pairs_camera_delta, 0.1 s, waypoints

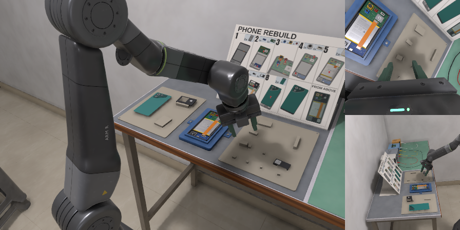R 216 43 839, 35 59 73, 93 -31 -19, 53. Base. Camera 602, -6 -82 -57

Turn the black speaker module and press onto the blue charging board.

position x=+27 y=+18 z=-22 rotation rx=+3.1 ry=+9.5 rz=+10.1 | base forward=+0 left=+0 turn_left=+0.0
